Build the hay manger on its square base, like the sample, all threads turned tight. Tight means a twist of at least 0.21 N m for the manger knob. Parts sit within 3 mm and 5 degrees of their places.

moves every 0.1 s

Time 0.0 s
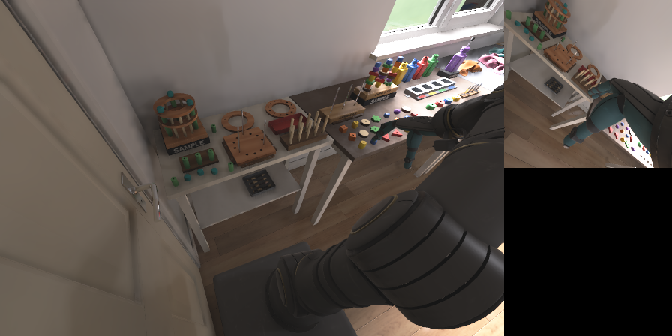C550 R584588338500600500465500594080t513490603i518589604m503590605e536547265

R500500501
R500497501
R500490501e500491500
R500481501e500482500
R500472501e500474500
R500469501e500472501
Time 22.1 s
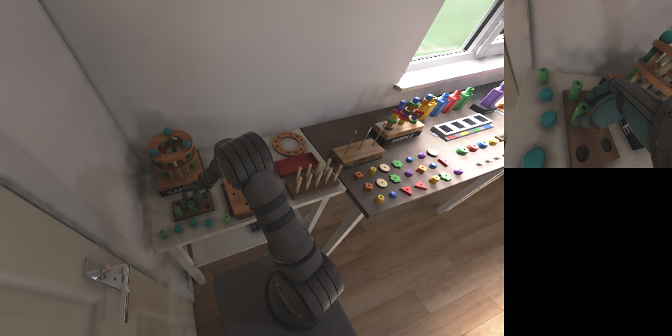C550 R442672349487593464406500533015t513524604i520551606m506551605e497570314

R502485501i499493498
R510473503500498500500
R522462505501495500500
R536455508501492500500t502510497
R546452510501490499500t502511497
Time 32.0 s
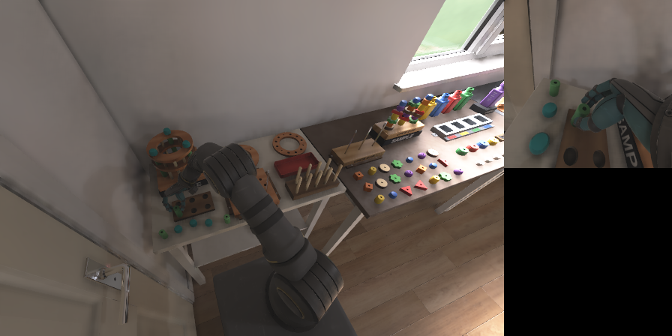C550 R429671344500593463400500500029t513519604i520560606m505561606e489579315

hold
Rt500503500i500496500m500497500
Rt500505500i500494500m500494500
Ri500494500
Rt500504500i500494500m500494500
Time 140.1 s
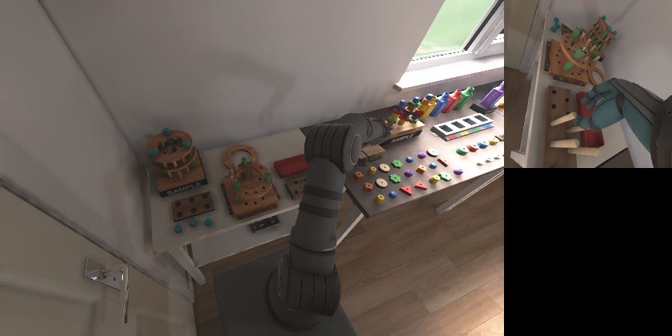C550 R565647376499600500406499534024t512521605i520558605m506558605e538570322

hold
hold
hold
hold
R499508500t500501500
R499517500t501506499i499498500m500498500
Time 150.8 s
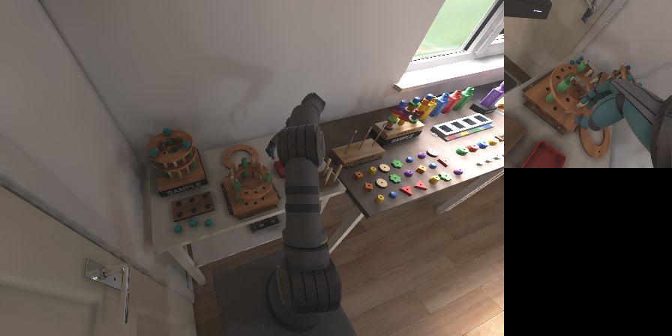C550 R526642386497600499404497471024t513521605i520558606m506558605e525575327

R553504501500524499500
R554504501500523499500
R554504501500523499500
R555504501500523498500
R554504501500523498500
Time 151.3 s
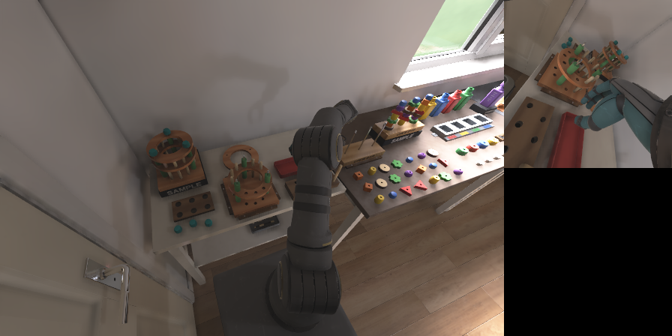C550 R548644387498600500400498504024t513521605i520558606m506558605e533575326

R554504501500523499500
R550504501500522499500
R543504501500520499500
R533506501500516499500
R522511501
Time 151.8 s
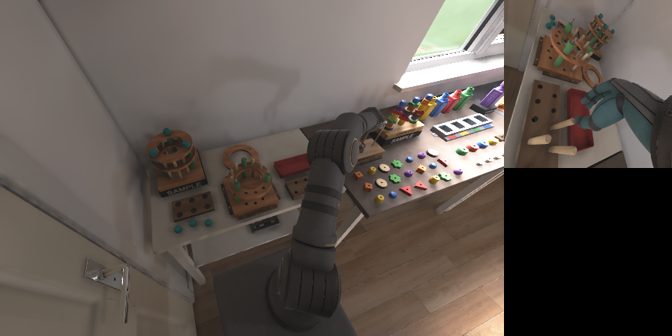C550 R566646387499600499405500532024t513521605i520558606m506558605e542577326

R513511500e504508504
R506508500
R502504500
hold
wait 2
R499504501t500502500i500497500m500499500
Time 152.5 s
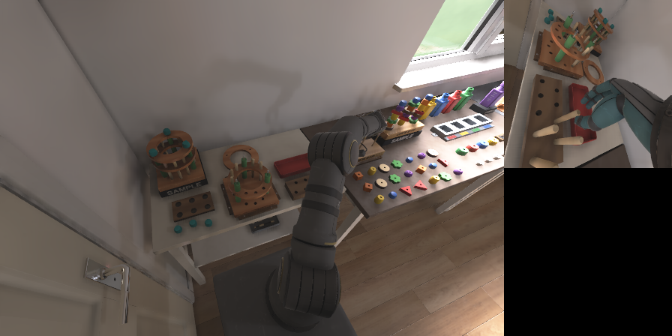C550 R568649387500600500406500534024t513521605i520558606m506558605e543579327

R498509502t501506499i499495499m500497499
R498516502t500502500i500498500m500499500
R499520501t500505499i500497499m500497499
R499520500t500499500i501500500m500499500
R500517500
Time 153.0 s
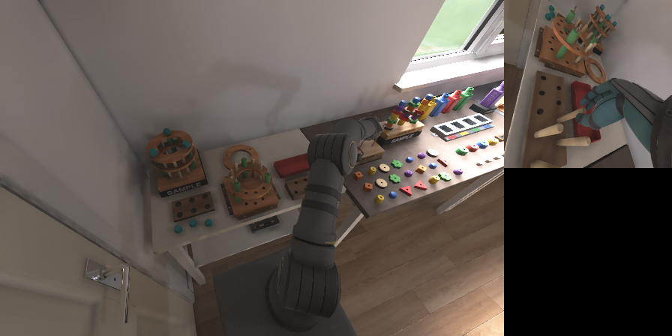C550 R568654388500600500406500534015t513526604i520553605m506555605e543581328

R500511500500500499500
Ri500501500
hold
Rt500502500i499497500m500498500
Rt500504500i500495500m500496500
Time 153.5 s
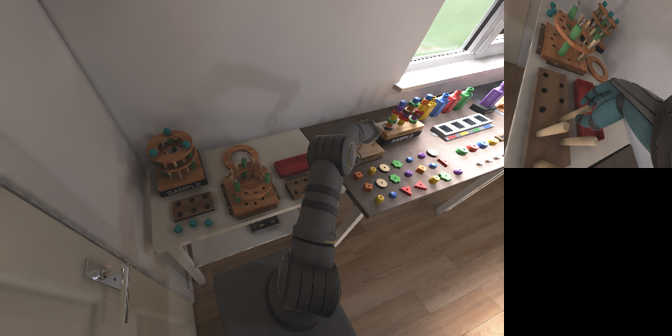C550 R568657388500600500406500534017t513524604i520554605m506555605e543582329

Ri500495500m500496500
Rt500504500i500495500m500496500
Rt500503500i500495500m500496500
Rt500503500i500495500m500496500
Rt500499500i500494500m500495500
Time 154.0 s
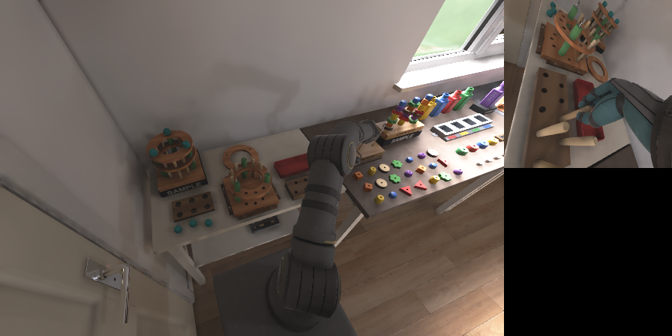C550 R568657388500600500406501534007t513529604i520547606m506549605e543582329

Rt500503499i499498499m500499499
Rt500508497i499498498m499499498
Rt501513496i498497497m499498498
Rt501510497
Rt501506498
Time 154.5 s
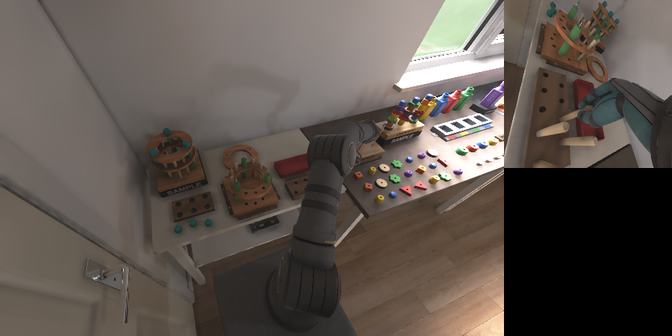C550 R568657388500600500406500534004t513531604i520546605m505549605e543582329

Rt501505499m500496499
hold
Ri500497499
hold
hold
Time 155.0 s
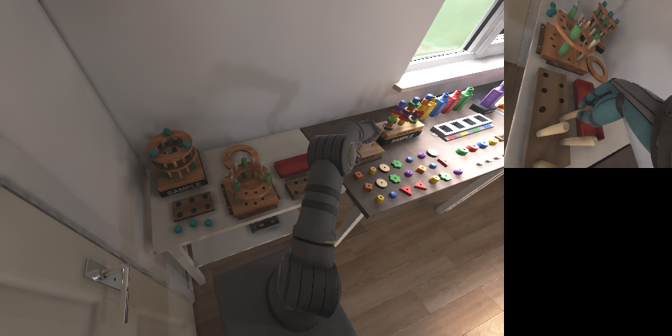C550 R568657388500600500406501534004t513530604i520546605m505548605e543582329

R500490500
R499478500
R497461498t500507498
R494449495
R486449488500495500500i499496499m500496498
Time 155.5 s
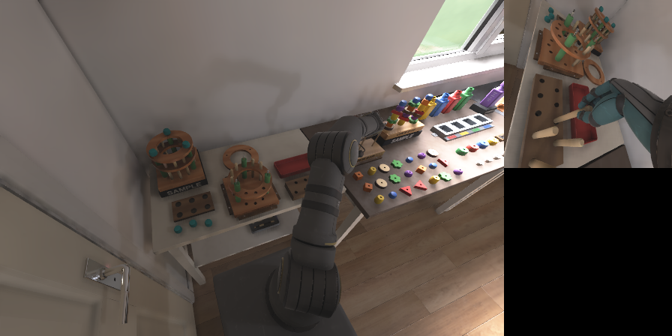C550 R567647387501600500406501534004t513531604i520546605m505549605e542577326

R476456480500489501500m500495498
R464469472500483501500t500507498e476471481
R456479465500478501500t500509497e472470478
R450485459500476501500t500510497m500495498e471469473
R447487457500475501500i498495499m500494498e474469469
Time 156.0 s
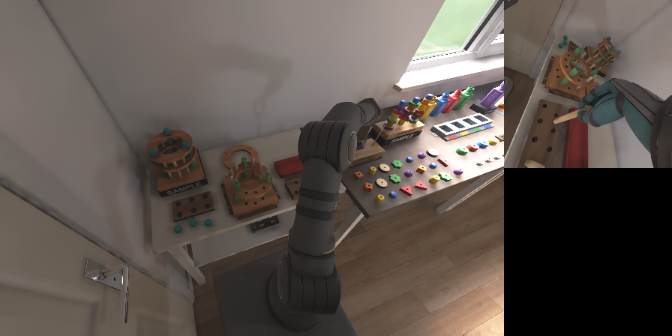C550 R555634378500600500401500515003t513531604i520545605m505548605e533564318

R446488458500474501500i498495498m500494497e477472467
R446488461499474501500
R446489467499474501500
R446489472499474501500
R447489479500474501500
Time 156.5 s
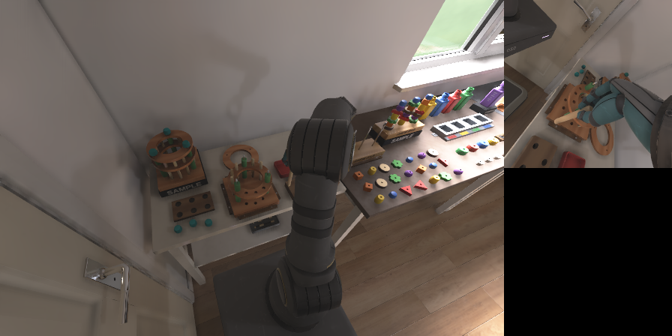C550 R532629361499600500403499476003t513531604i520545605m505548605e525554304

R447488484500474501500
R448488489500475501500
R448488493499475501500
R448488496499475501500
R450489498500475501500
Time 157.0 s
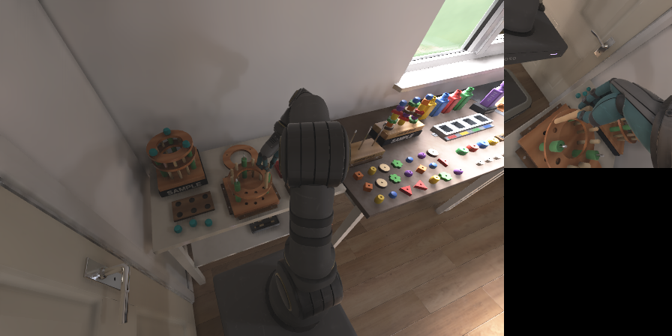C550 R510624356498600500418498443003t513531604i520545605m505548605e520553300

R458492499500477502500
R467497500500479502500
R474506500500485501500
R479515500
R485522500
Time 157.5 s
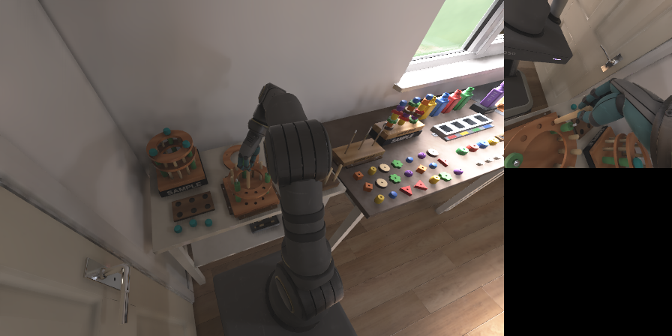C550 R497623355497600499435497424003t513531604i520545605m505548605e516555303

R492523500i499496499
R497517500
hold
hold
hold
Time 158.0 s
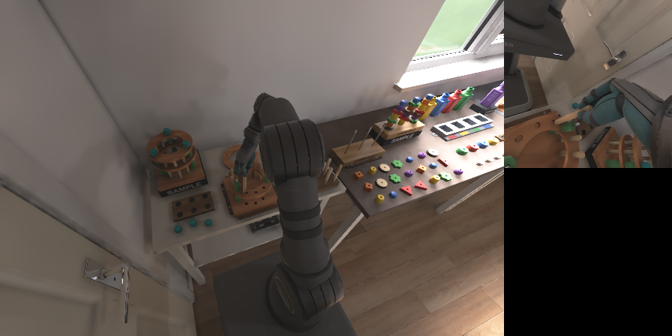C550 R494630355497600499436497423003t513531604i520545606m505548605e515556305

hold
R502501500500500499500
R504501500
R503501499499500498500
R502501500
R501502500
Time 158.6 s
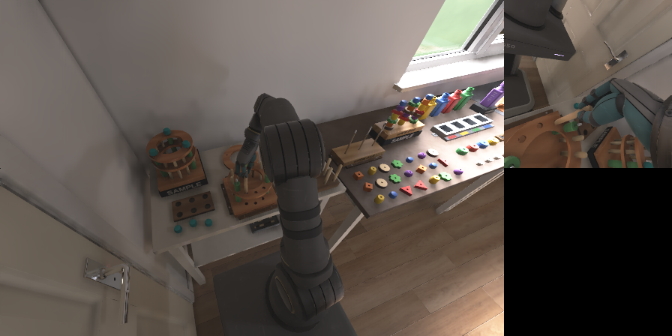C550 R495631355498600498436498424003t513531604i520545606m505548605e514556305

R501504500
R501505500e496501501
R500505500
R500504501
hold
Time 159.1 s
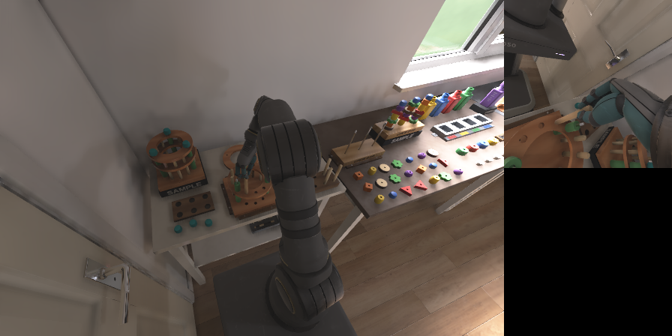C550 R495633355499600498436498424003t513531604i520545606m505548605e513557306

hold
hold
R500504500
R500511500
R500523500
R500533500501500501500
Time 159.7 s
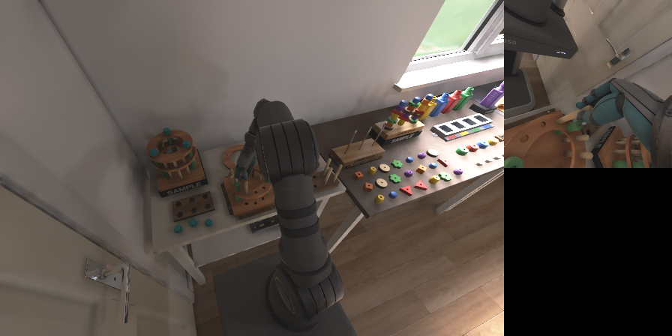C550 R495635355499600498436498424003t513531604i520545606m505548605e513558307

R500539500
R501540500
R501534500
R501527500
R500520500
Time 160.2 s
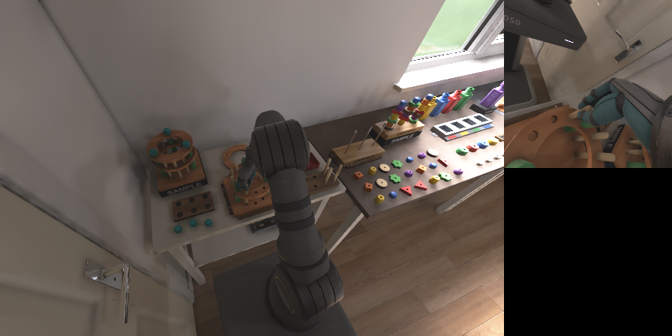C550 R495651355498600499436498424003t513531604i520545606m505548605e511562312

R500516500
hold
R501505500
hold
hold
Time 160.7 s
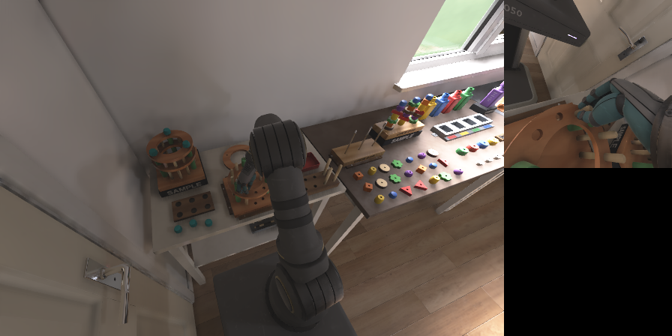C550 R495655355498600499436498424003t513531604i520545606m505548605e511563314

hold
Rt500507498i500497499m500495498
Rt500503499i500499499m500498499
Rt500499500i500501500m500501500
Rt500499500i500502500m500501500
Rt500498500i500502500m500502500
Rt500498500i500503500m500502500
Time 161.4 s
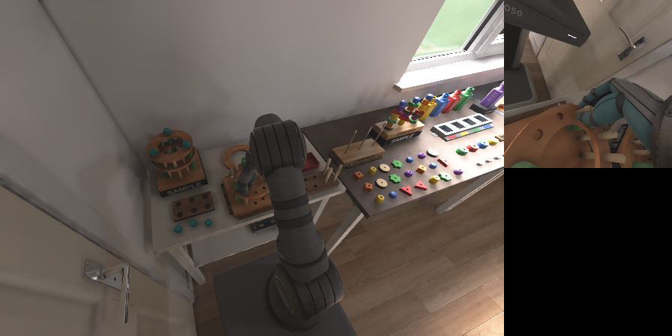C550 R495655355498600499436498424007t513528605i520547605m505550605e511563314

Rt500494500i499507500m500506500
Rt500494500i499509500m500506500
Ri500507500m500504500
hold
hold
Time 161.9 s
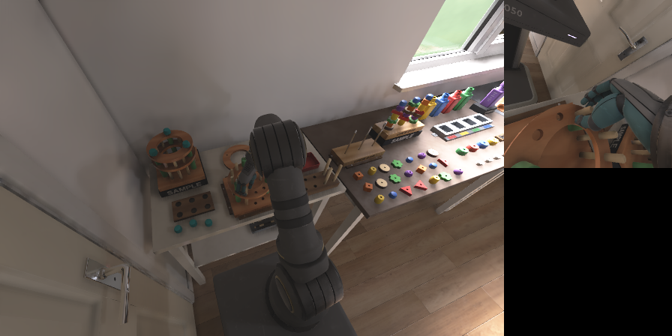C550 R495655355498600499436498424022t512522604i520556605m505556605e511563314

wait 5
R500498501
R500491500
R502481501
R509468503
R518460506500501500500t500499500i500501500m500501500e507489488
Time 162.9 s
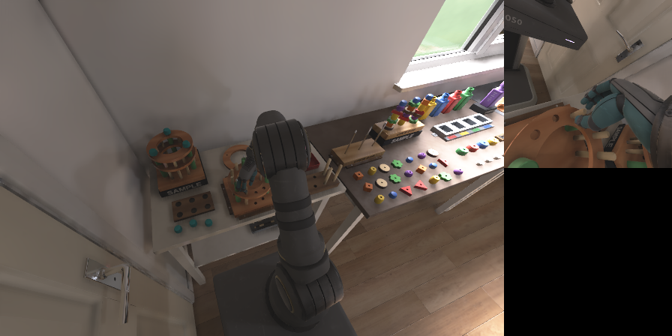C550 R496649355498600499436498424022t512522604i520556605m505556605e512561312

R527465508500507500500
R533477509500514500500
R544490512500519500500
R554498516500522499500
R561502518499523499500
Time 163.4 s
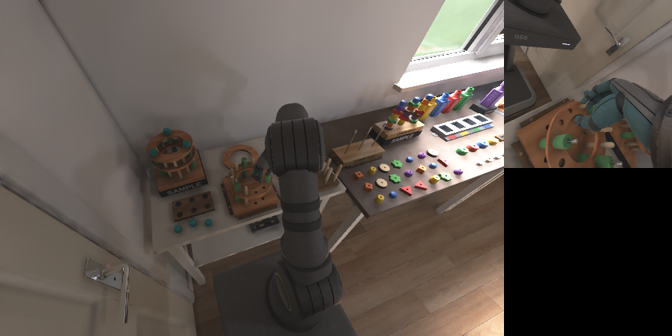C550 R512641360498600500421498439023t512521604i520557605m505557605e517559310

R564503519499524499500
R565503519500524499500
R566504519500524499500e522514518
R566504519500524499500e523516519
R565504519500523499500e525519519
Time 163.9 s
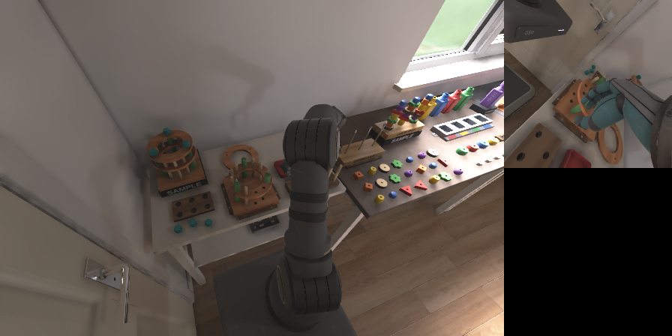C550 R539643368499600499405499469023t512521604i520557605m505557605e526564317

R565504519501523499500e529520517
R565504519501523499500e532522516
R566504519501524499500e535524515
R564503518500524499500e536526513
R558503516500522500500
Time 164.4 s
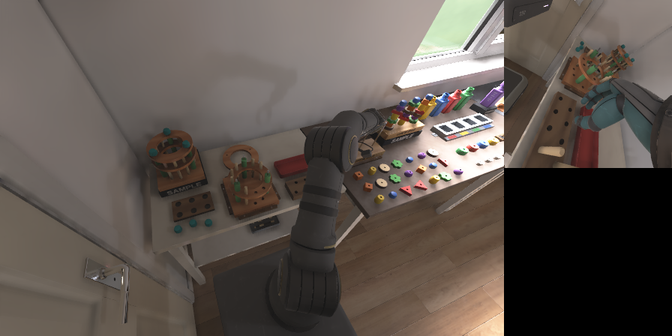C550 R565644376500600500400500502023t512521604i520557605m505557605e539573324

R548504514500519500500
R534508510501513500500
R521512507
R511510504501503499500
R504506502
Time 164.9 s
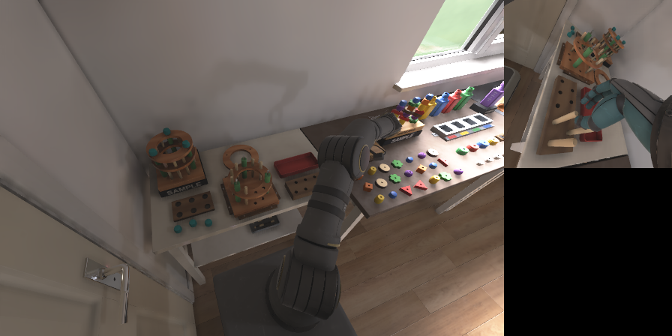C550 R577648379500600500401500517023t512521604i520557605m505557605e548581326

hold
hold
hold
R499505500t500503500i500497500m500497500
R499510500t501504499i500498499m500498499
R499517500499500500500t500502500i500498500m500498500
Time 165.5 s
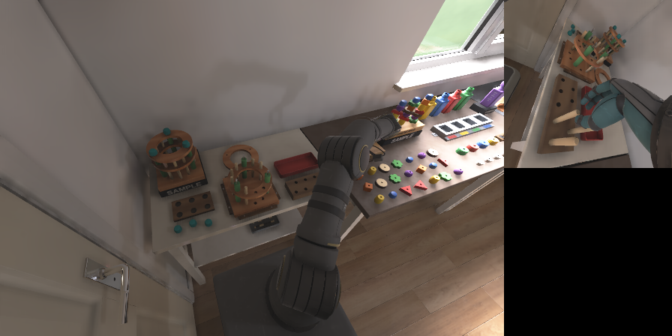C550 R577649379500600500401500517021t513523604i520556605m505556605e549581326

R499520500t500503500i500499500m500499500
R499520499t500506498i500497499m500497499
R499516499t500501500i500499500m500499500
R499511500t500498501m500501501
Ri500501501m500501501
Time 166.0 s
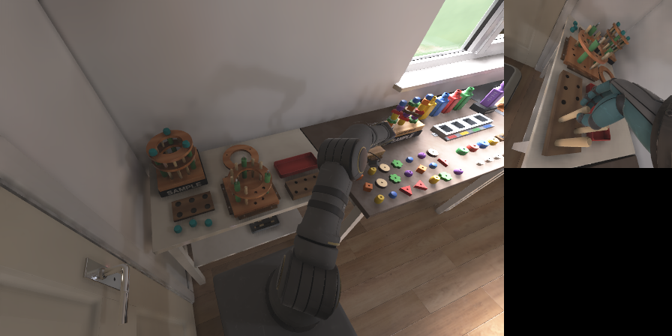C550 R577656379500600500401500517015t513526604i520554605m505554605e549584328

hold
R500500500t500503500i500498500m500497500
Rt500506500i500494500m500495500
Rt500506500m500494500
Rt500506500i500494500m500494500
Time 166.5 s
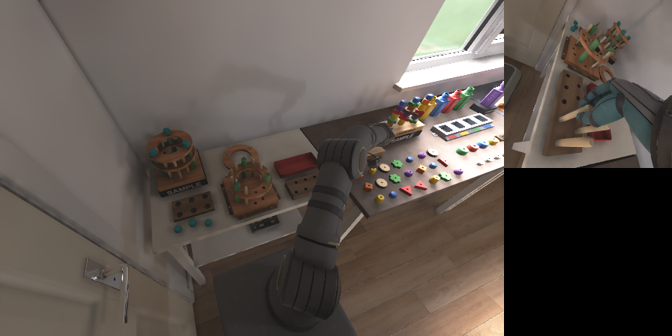C550 R577657379500600500401500517008t513529605i520550606m505550606e549584328

Rt500506500i500494500m500494500
Rt500503499i500498499m500498499
Rt501507497i499498498m500497498
Rt501511496i499496498m499496497
Rt501513495m499495497
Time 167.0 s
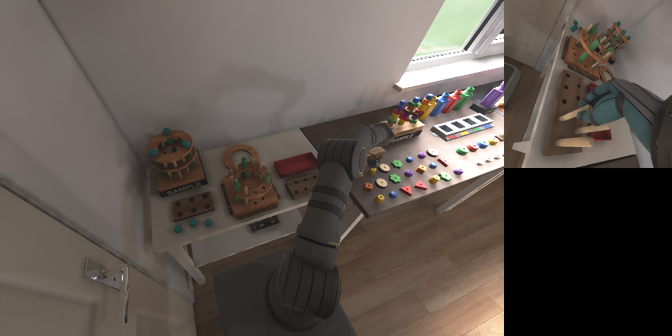C550 R577657379500600500401500517005t513530605i520548605m506548606e549584328

Rt501511496i499494498
Ri498494498m500495498
hold
hold
R500491500
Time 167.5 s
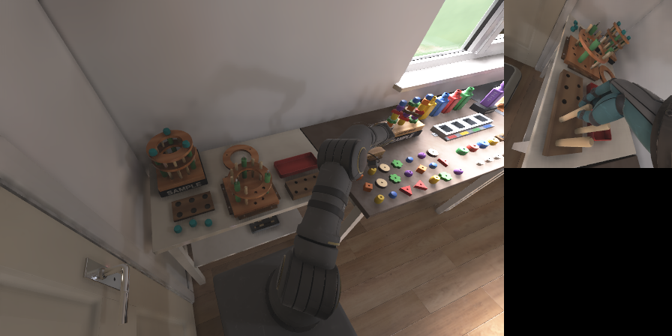C550 R577657379500600500401500517003t513532604i520548606m505548605e549584328

R499481500
R498465500
R494454500e491481493
R481449500500497500500
R466453500500495500500
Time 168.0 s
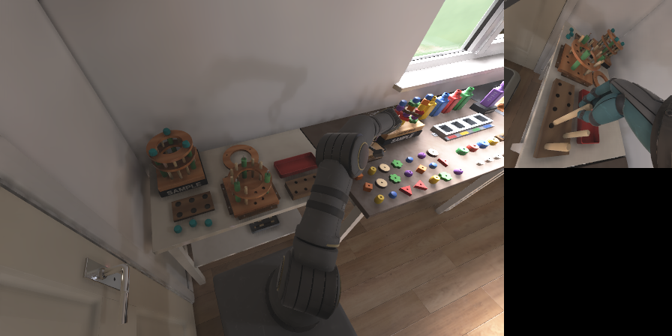C550 R575644379500600500401500516003t513532604i520548606m505548605e547578325

R450464499500492501500
R440476499500490501500
R435485499500489502500
R433489499500489502500
R432490498500489502500e469481487
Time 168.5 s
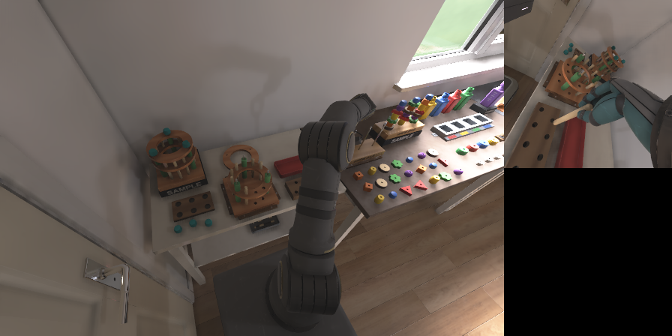C550 R549633379499600500400499502003t513532604i520548606m505548605e534567320

R432490498501489501500e470484486
R432490499501489501500e472486486
R433490499501489501500t500510497i498493498e476489487
R438490499500490502500
R445493499500491502500
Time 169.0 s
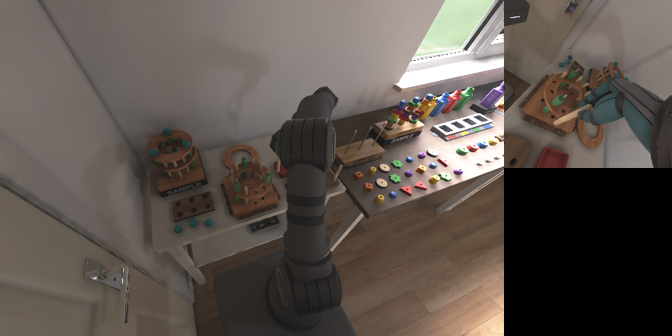C550 R522629378497600501401497486004t513531604i520548606m505548605e523561314

R460500499500494501500t499507498i499495498m500496498
R475507500500496501500
R489508500
R496505500t501508497
hold
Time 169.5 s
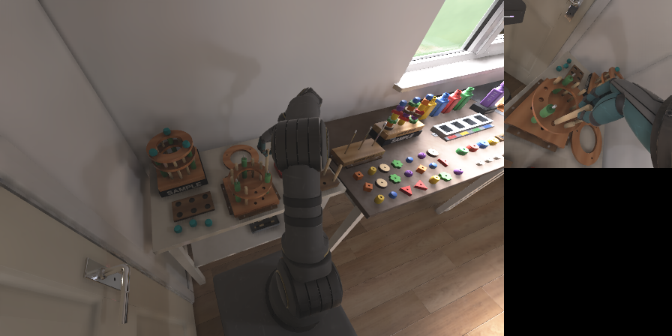C550 R513631378496600501402496482004t512531604i520547605m505548605e520561314

hold
hold
R501501501
R502502501499500500500
R502503501
R502504501
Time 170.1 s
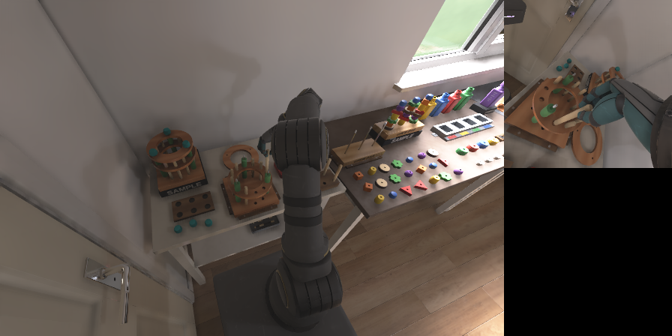C550 R514631378496600500402496482004t512531604i520547605m505548605e520561314

R501505501
R501505500
R500504500
hold
hold
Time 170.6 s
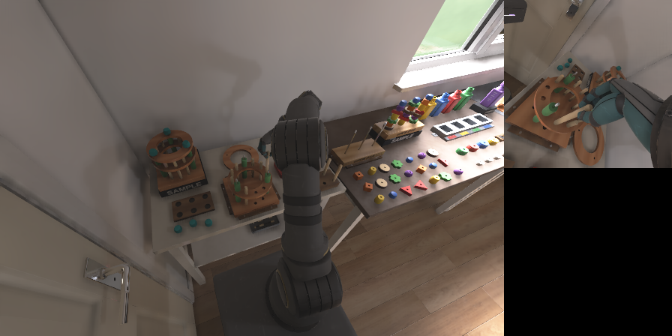C550 R514633378496600500402496482004t512531604i520547605m505548605e520562315

hold
R500504500
R501511500
R501523500500500501500
R501533500
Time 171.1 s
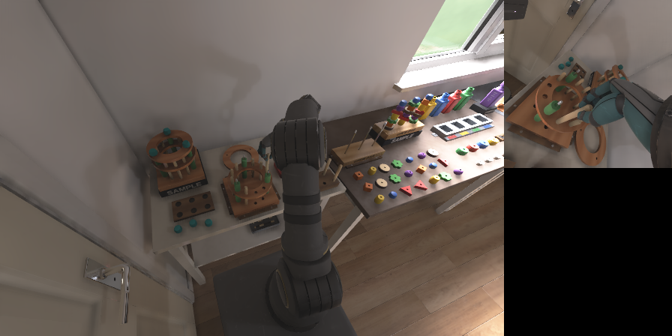C550 R514638378496600500402496482004t512531604i520547605m505548605e520563316

R500540500
R500541500500500501500
R500534500
R501526500e497511510
R501520500
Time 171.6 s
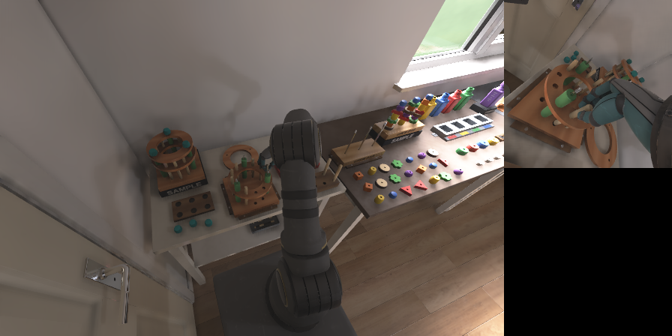C550 R514652378495600500402495482004t512531604i520547605m505548605e520568321

R500516500
R500511500
hold
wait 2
Rt501506499i499496499m500497499
Rt500502500i500499500m500499500
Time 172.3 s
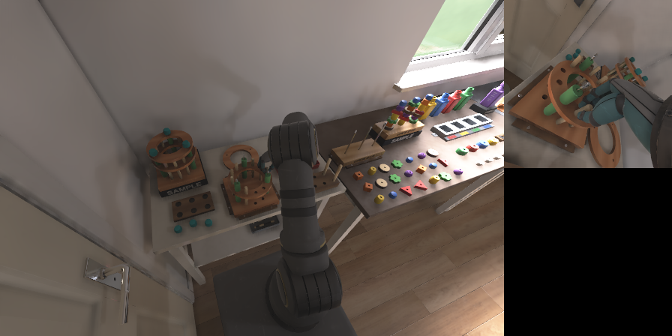C550 R514655378495600500402495482004t512530605i520548606m505548605e520570323

Rt500499500i500501500m500501500
Ri500501500m500501500
Rt500498500i500502500m500502500
Rt500498500i500502500m500503500
Rt500494500i500506500m500506500
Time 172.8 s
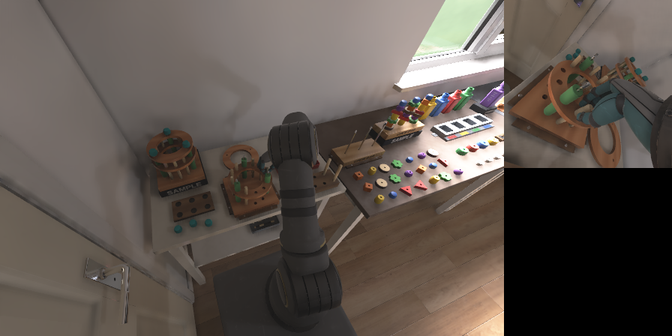C550 R514655378495600500402495482010t512528605i520550606m505551605e520570323

Rt500494500i500507500m500507500
Rt501495500m500505500
hold
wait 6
R500498500
R500491500
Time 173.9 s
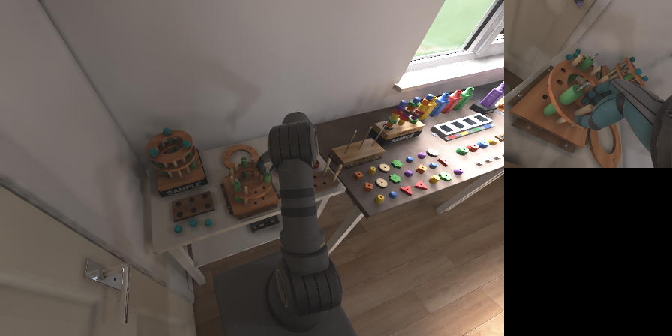C550 R514655378495600500402495482022t513522605i520557606m505557605e520570323

R502482500
R509469501
R517460501500501500500t500499500i500501500m500501500
R526465502499507500500
R533476502499513499500
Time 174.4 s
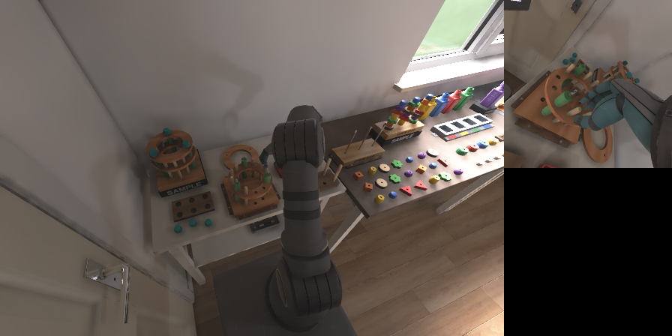C550 R518644378495600500401495484023t513522605i520558606m505557605e522566319

R544489503499519499500
R555498503499522499500
R563502504499523499500e519504504
R567504504499523498500e520508507
R567504504500523498500e521510508
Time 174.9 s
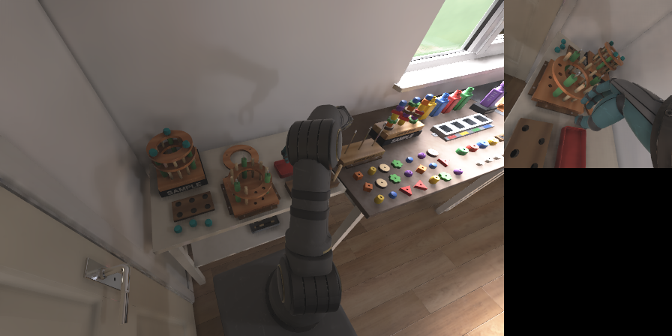C550 R537642379496600500401496510024t513521605i520558606m505558605e529566319

R567504504500523498500
R567504504500523498500
R567504504499523498500
R567504504499523498500
R566504503499523498500
